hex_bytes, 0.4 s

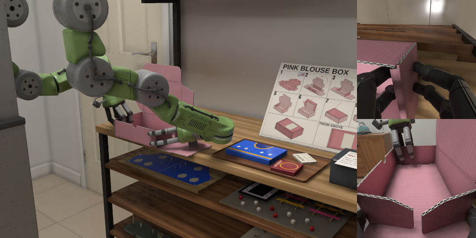R -50 451 1387, -73 24 64, 66 0 75, 126, tips 18 -81 139, 18 82 140, -18 81 141, -18 -81 140. L -228 458 1504, 30 95 -4, -70 24 67, 4, tips 18 1 142, 18 -19 143, -18 -19 143, -18 1 142. Base. Camera 1266, 0 28 96, 100 1 0

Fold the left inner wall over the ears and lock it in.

8008008008008008000008008008008008008008008008008008008008027DE81368B7F87F5FEC80087E85D80072886380072B8708008AC88F800800800
